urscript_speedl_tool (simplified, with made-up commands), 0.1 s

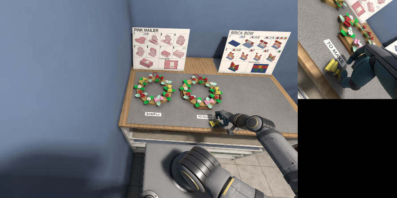R 387 601 276, 0 100 0, -16 0 99, 10, tips 14 24 90, 15 55 91, 5 37 62. Base. Camera 1504, 0 81 58, 100 0 0

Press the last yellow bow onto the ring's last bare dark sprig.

speedl(in_tool([0.001, -0.002, 0.065, 0.04, 0.01, 0.00]), a=5)
rq_move(224)
set_thumb([0.000, 0.000, 0.000])
set_index([0.000, 0.000, 0.000])
set_middle([0.000, 0.000, 0.000])
set_base([0.000, 0.000, 0.00])
